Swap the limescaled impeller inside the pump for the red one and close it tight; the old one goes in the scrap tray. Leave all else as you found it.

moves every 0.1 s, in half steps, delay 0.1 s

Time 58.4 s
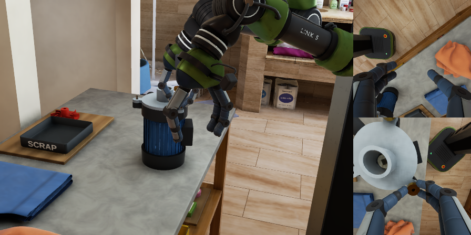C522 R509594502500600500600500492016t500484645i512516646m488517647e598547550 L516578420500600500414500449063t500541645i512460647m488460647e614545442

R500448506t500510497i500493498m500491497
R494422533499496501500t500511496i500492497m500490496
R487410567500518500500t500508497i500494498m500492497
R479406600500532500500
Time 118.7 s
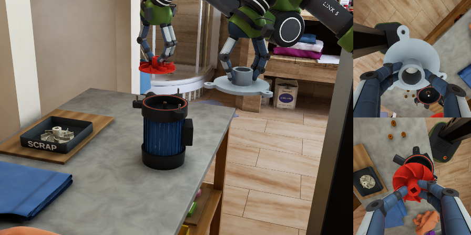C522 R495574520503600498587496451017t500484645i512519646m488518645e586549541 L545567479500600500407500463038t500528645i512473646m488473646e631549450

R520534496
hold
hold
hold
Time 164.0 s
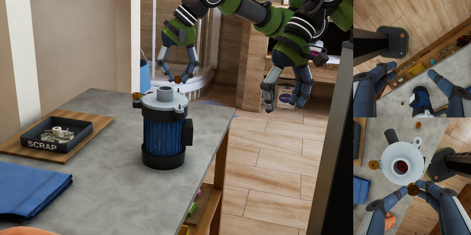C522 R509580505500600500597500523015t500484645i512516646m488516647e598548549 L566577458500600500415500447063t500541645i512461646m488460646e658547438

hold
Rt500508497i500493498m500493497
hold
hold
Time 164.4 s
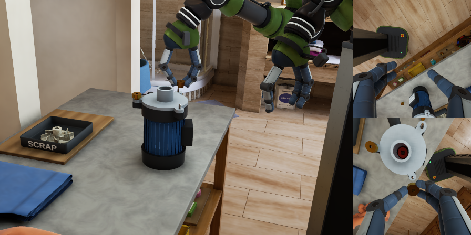C522 R509580501501600499596500527015t500484645i512516646m488516646e597548549 L566577458500600500415500447063t500541645i512461646m488460646e658547438

Rm500492498
hold
R500502500
hold
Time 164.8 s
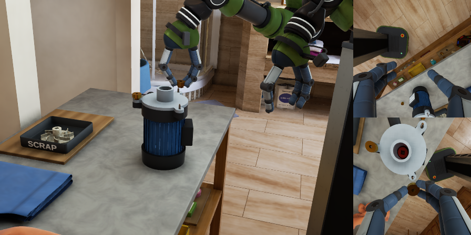C522 R509580501501600499596500527015t500484645i512516646m488516647e597548549 L566577458500600500415500447063t500541645i512461646m488460646e658547438

hold
hold
hold
R501520501501500501500
R501540501
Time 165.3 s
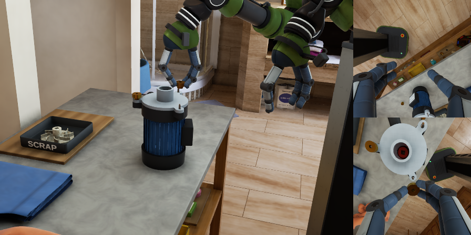C522 R509581501500600499596500527015t500484645i512516646m488516647e597548549 L566577458500600500415500447063t500541645i512461646m488460646e658547438

R504558501
R504558501501500501500
R503546500
R501532501
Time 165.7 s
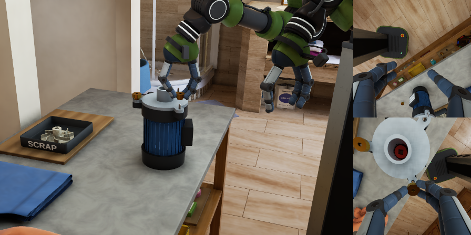C522 R509590501500600500596500527015t500484645i512516646m488516647e599547550 L566577458500600500415500447063t500541645i512461646m488460646e658547438

R501522501
R501518501500506500500
R501512501500538500500
R501506501500576500500
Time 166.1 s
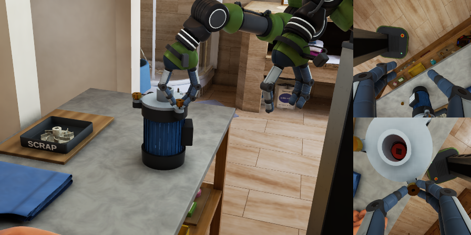C522 R509594502500600500597500522015t500484645i512516646m488516647e599547550 L566577458500600500415500447063t500541645i512461646m488460646e658547438

R500502503500604500500
R500498503500610503500
R500498503500582503500
hold
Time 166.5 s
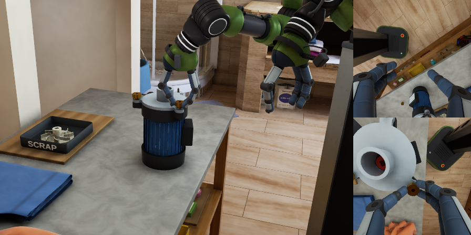C522 R509594502500600500594500466015t500483645i512516646m488516647e594548549 L566577458500600500415500447063t500541645i512461646m488460646e658547438

R500498500501516501500m500492497
Rt500510497i500492497m500491497
Rt500508497i500493497m500492497
Rt500509497
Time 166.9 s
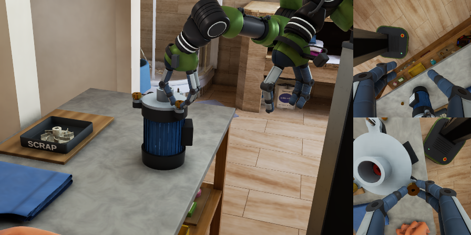C522 R509594502500600501591501459015t500484645i512516646m488516647e592549548 L566577458500600500415500447063t500541645i512461646m488460646e658547438

Rt500504499i500496499m500496499
Rt500499500i500499500m500499500
Rt500498500i500501500m500501500
Rt500497500i500502500m500503500
Rt500497500i500504500m500504500
Rt500493500i500508500m500508500
R501500501t500491500i500511499m500510499
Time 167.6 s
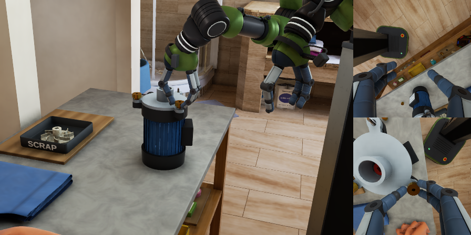C522 R509594502499600501591501460023t500480645i512520647m488520647e592549548 L566577458500600500415500447063t500541645i512461646m488460646e658547438

Ri500508500m500507500
Ri500504500
Rm500501500
R510496498t500499500
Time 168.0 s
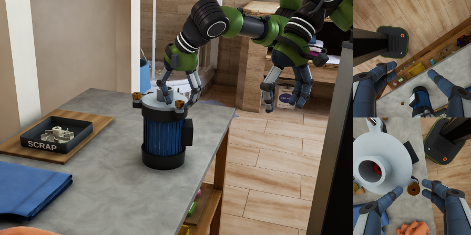C522 R509594502500600501591501460039t500472645i512528647m488528647e592549548 L566577458500600500415500447063t500541645i512461646m488460646e658547438

R522490493
R531488496
R531490504
R529494513
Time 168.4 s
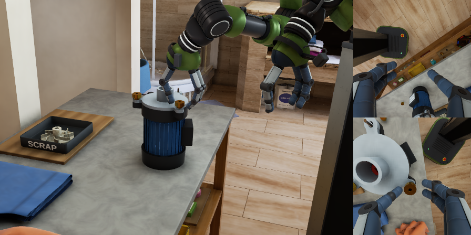C522 R512593501499600501591501460040t500471645i512528647m488528647e594548550 L566577458500600500415500447063t500541645i512461646m488460646e658547438

R530498514
R533500509t500503500
R535500500
R531500490t500505499
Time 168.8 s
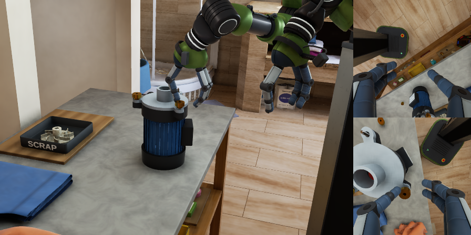C522 R517592503499600501591501459043t500468646i512528647m488528647e597547553 L566577458500600500415500447063t500541645i512461646m488460646e658547438

R526500480
R520502472499500499500t500506499
R510502466t500505499
R498502460t500506499
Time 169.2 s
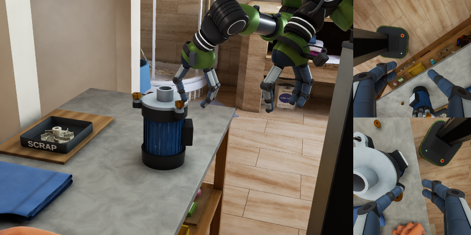C522 R521592501499600501591501458040t500471645i512528647m488528647e596547554 L566577459500600500415500447063t500541645i512461646m488460646e658547438

R486500462t500502500
R479500473t500499501
R475500483t500497501
R473500494t500495501
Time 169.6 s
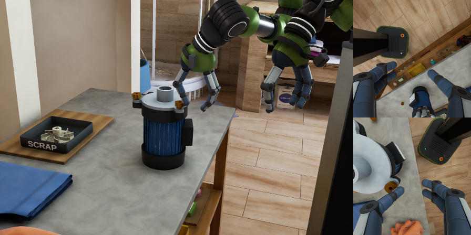C522 R519593495500600500591500459035t500475645i512528647m488528647e592548550 L566577458500600500415500447063t500541645i512461646m488460646e658547438

R471500506500500500500t500495501
R472500515t500493501
R476500524
R484500532t500492501
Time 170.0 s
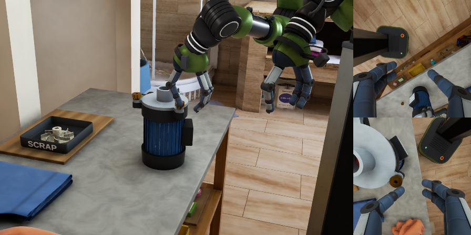C522 R514593495500600500591500460036t500475645i512528647m488528647e591549548 L566577458500600500415500447063t500541645i512461646m488460646e658547438

R494502536t500493501
R504502537t500495501
R516500533
R522498526t500501500
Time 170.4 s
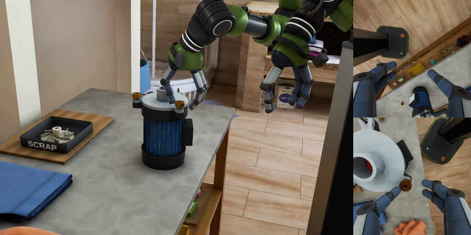C522 R512593500500600500591500459044t500467646i512528647m488528647e594548550 L566577458500600500415500447063t500541645i512461646m488460646e658547438

R528498517t500503500
R531500507t500504499
R531500499t500504499
R529500489
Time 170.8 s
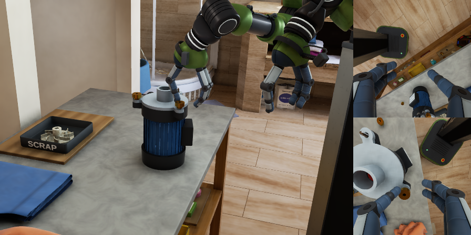C522 R517593503500600500591500459044t500467646i512528647m488528647e597547553 L566577458500600500415500447063t500541645i512461646m488460646e658547438

R526500480t500506499
R520500472
R510500466t500506500
R498500460
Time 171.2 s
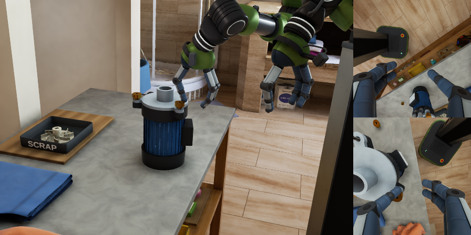C522 R521593501500600501591501458040t500471645i512528647m488528647e596547554 L566577459500600500415500447063t500541645i512461646m488460646e658547438

R486500462t500502500
R478500471t500499500
R474500484t500497500
R473498494
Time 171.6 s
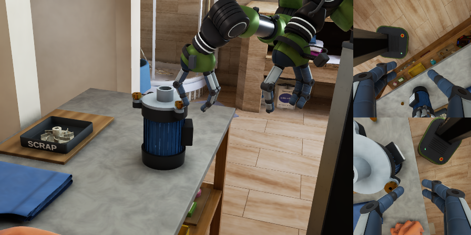C522 R519593495500600501591500459035t500476645i512528647m488528647e592548550 L566577458500600500415500447063t500541645i512461646m488460646e658547438

R471498506t500494501
R472498515t500493501
R476500524t500492502
R484502532t500491502
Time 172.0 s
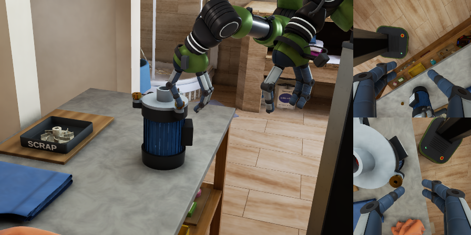C522 R514593495500600500591500460036t500475644i512528647m488528647e591549548 L566577458500600500415500447063t500541645i512461646m488460646e658547438

R494502536t500492502
R500502533t500494501
hold
Rt500501500
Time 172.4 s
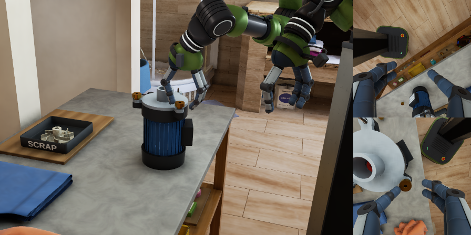C522 R512593500500600500591500459044t500467646i512528647m488528647e593548549 L566577458500600500415500447063t500541645i512461646m488460646e658547438

Rt500504499
hold
R503500500t500503499
R503500503t500502500
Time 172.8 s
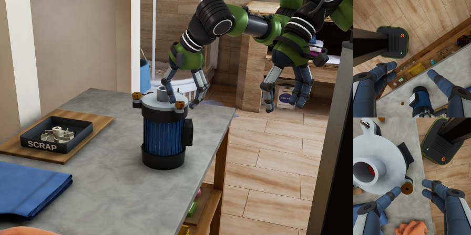C522 R512593500500600500591500459042t500469646i512528647m488528647e593548549 L566577458500600500415500447063t500541645i512461646m488460646e658547438

R510500509t500502500
R518498516t500503500
R528498517
R532500513t500504499
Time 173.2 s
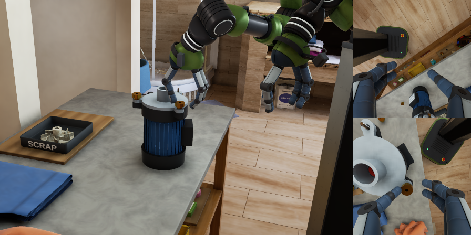C522 R514593502500600500591500459042t500469646i512528647m488528647e595548551 L566577458500600500415500447063t500541645i512461646m488460646e658547438

R534500504
R532500494t500505499
R529500483t500505499
R523500475t500505499
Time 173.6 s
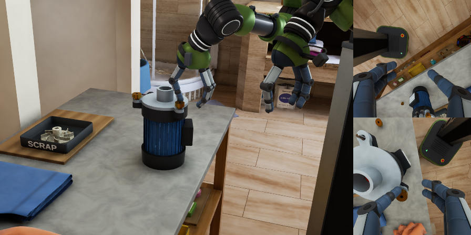C522 R519593503500600501591501459041t500470646i512528647m488528647e597547554 L566577458500600500415500447063t500541645i512461646m488460646e658547438

R513500468t500505499
R503500464
R491498465t500501500
R485498470t500498501
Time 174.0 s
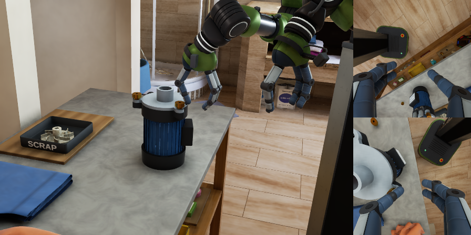C522 R521593498500600501591501459036t500475644i512528647m488528647e594548553 L566577458500600500415500447063t500541645i512461646m488460646e658547438

R478498480t500497501
R474498490t500496501
R470500500t500494501
R469500510t500493501
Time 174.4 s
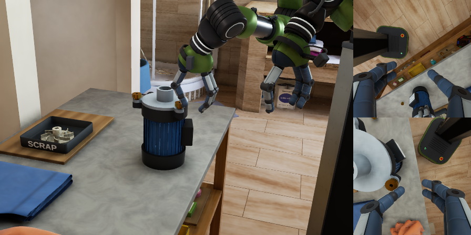C522 R517593494500600500591500459034t500477645i512528647m488528647e591549549 L566577458500600500415500447063t500541645i512461646m488460646e658547438

R472500518t500491501
R479500529t500491501
R489502536t500491502
R499502537
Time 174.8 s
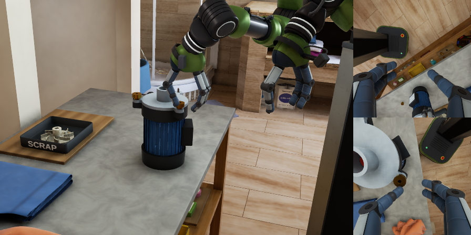C522 R513593496500600500591500459040t500471645i512528647m488528647e591549548 L566577458500600500415500447063t500541645i512461646m488460646e658547438

R510500534
R518498528t500501500
R525498520t500504499
R529500513t500505499
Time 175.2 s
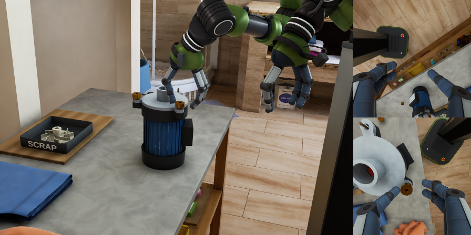C522 R514593502500600500591500459045t500466646i512528647m488528647e595548551 L566577458500600500415500447063t500541645i512461646m488460646e658547438

R531500504t500505499
R532500494
R529500483t500505499
R524500476t500506499
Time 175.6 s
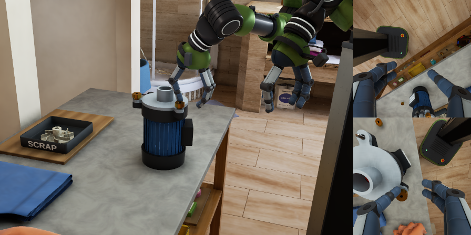C522 R518593503500600501591501459043t500468646i512528647m488528647e597547554 L566577458500600500415500447063t500541645i512461646m488460646e658547438

R514500470t500506499
R504500463
R491500462t500503500
R482500467
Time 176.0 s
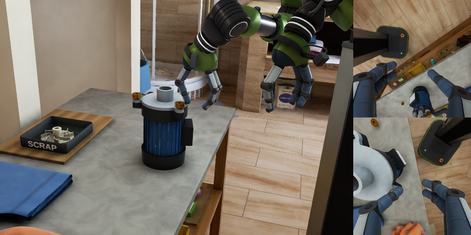C522 R521593498500600501591501459037t500474645i512528647m488528647e594548553 L566577459500600500415500447063t500541645i512461646m488460646e658547438

R476500478t500498501
R473500488t500497500
R470498500t500495501
R471498508t500493501
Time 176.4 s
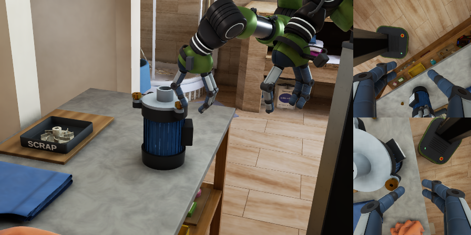C522 R517593494500600500591500459034t500477644i512528647m488528647e591549549 L566577458500600500415500447063t500541645i512461646m488460646e658547438

R474498520t500491501
R480500528t500491501
R490502534t500491501
R497502536
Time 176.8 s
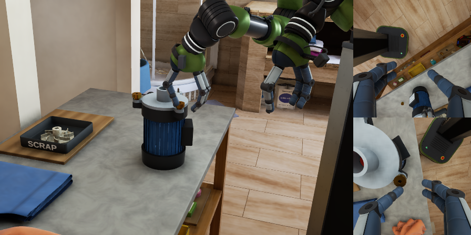C522 R513593496500600500591500459040t500471645i512528647m488528647e591549548 L566577458500600500415500447063t500541645i512461646m488460646e658547438

R503502527t500496501
Rt500500501
Rt500504500
hold
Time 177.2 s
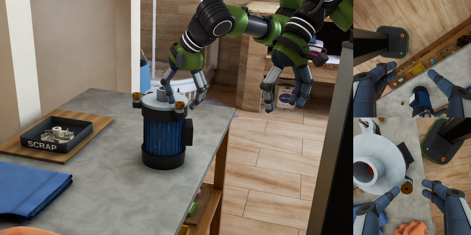C522 R512593501500600500591500459045t500466646i512528647m488528647e593548549 L566577458500600500415500447063t500541645i512461646m488460646e658547438

Rt500504499
hold
R506498505t500503499
R513498512t500503500
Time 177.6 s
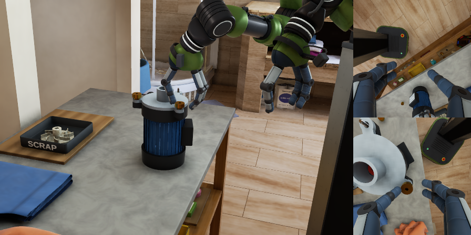C522 R512593500500600500591500459042t500469646i512528647m488528647e593548549 L566577458500600500415500447063t500541645i512461646m488460646e658547438

R522498517t500504500
R530500517
R533500509
R535500500t500505499
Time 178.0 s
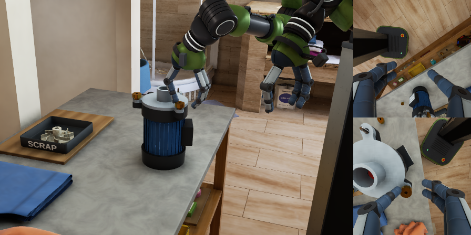C522 R515593503500600500591501459042t500469646i512528647m488528647e596548552 L566577458500600500415500447063t500541645i512461646m488460646e658547438

R532500489t500506499
R527500479
R519500471t500505499
R509500467
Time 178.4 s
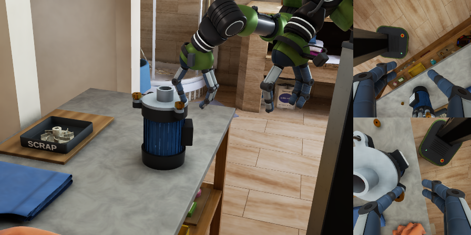C522 R520593502500600501591501459038t500473645i512528647m488528647e597547554 L566577458500600500415500447063t500541645i512461646m488460646e658547438

R497500465
R489500468t500499500
R481500477t500497501
R475498485t500496501
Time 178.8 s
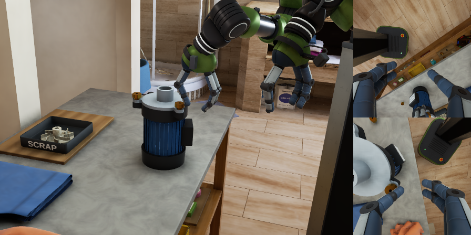C522 R520594496500600501591500459036t500475645i512528647m488528647e593548552 L566577458500600500415500447063t500541645i512461646m488460646e658547438

R471498496t500495501
R469498504t500493501
R471498514t500492501
R476500524t500490501
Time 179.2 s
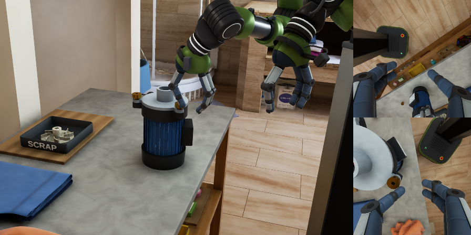C522 R515593494500600500591500460035t500476645i512528647m488528647e591549548 L566577458500600500415500447063t500541645i512461646m488460646e658547438

R484500532
R493502537t500492501
R504502537t500495501
R514500532t500498501
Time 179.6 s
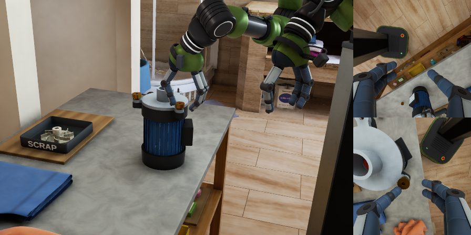C522 R512593499500600500591500459044t500467646i512528647m488528647e593548549 L566577458500600500415500447063t500541645i512461646m488460646e658547438

R522498523t500503500
R528500517t500505500
R530500509
R531500499t500504499
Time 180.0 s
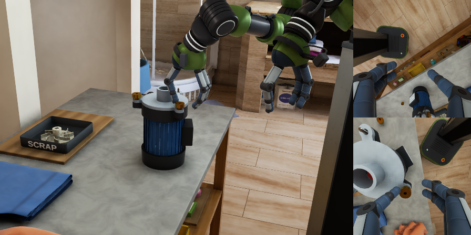C522 R516593503500600500591500459043t500467646i512528647m488528647e597547553 L566577458500600500415500447063t500541645i512461646m488460646e658547438

R528492493t500505499
R521480495t500506499
R490476496t500506499
R445484498t500503500
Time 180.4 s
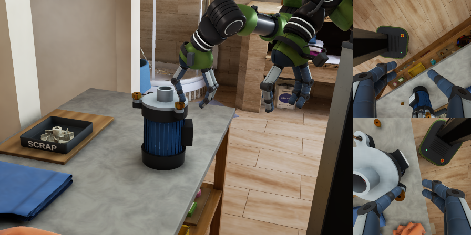C522 R519592502500600500591500459040t500471645i512528647m488528647e597547554 L566577458500600500415500447063t500541645i512461646m488460646e658547438

R426504497500478500500t500499500
R443526497500436500500
R474532498500398500500
R494522500500376500500
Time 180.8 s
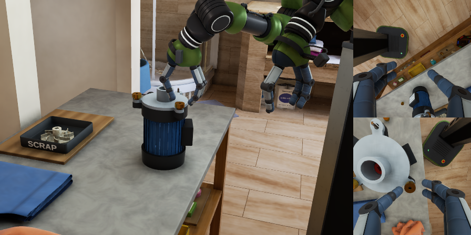C522 R510593502501600501597499478039t500472645i512528647m488528647e596548550 L566577458500600500415500447063t500541645i512461646m488460646e658547438

R500506500497392503500
R500498500499430504500
hold
R501500499
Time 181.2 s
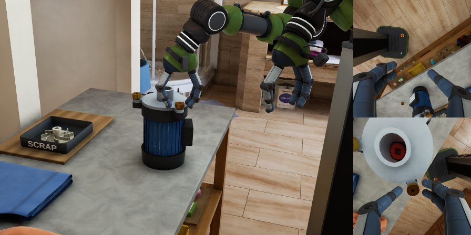C522 R509595502500600501595500532040t500471645i512528647m488528647e600547550 L566577458500600500415500447063t500541645i512461646m488460646e658547438

hold
hold
hold
hold
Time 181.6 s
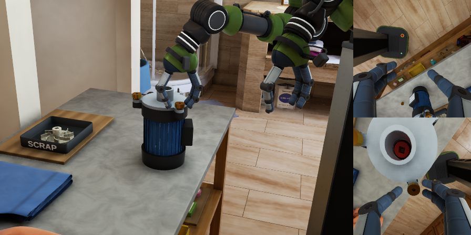C522 R509595501500600501594500534040t500471645i512528647m488528647e600547550 L566577458500600500415500447063t500541645i512461646m488460646e658547438

hold
R504500501
hold
hold
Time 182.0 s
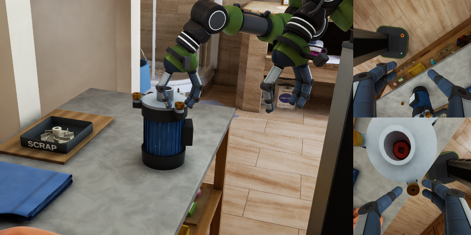C522 R509595502500600501594500534040t500471645i512528647m488528647e600547551 L566577458500600500415500447063t500541645i512461646m488460646e658547438

R501498501
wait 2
Rt500505500i500495500m500495500
hold
Ri500495500m500495500
Rt500504500i500495500m500495500
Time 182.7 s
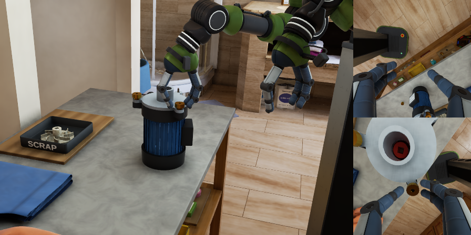C522 R509595502500600501594500534031t500476645i512524647m488524647e601547551 L566577458500600500415500447063t500541645i512461646m488460646e658547438

Rt500504500i500495500m500495500
Rt500504500i500495500m500495500
Rt500504500i500495500m500495500
Rt500504500i500495500m500495500
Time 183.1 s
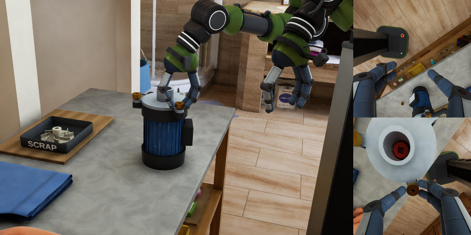C522 R509595502500600501594500534021t500480645i512518647m488518647e601547551 L566577458500600500415500447063t500541645i512461646m488460646e658547438

Rt500499500i500495500m500495500
Rt500502499i500498499m500498499
Rt500509497i500494498m500493497
Rt500515494i500490496m500490496
R501500501499516499500t500516493i500489495m500488495
R501498501499542499500i500488496
R501498501500568500500t500515495i500489496
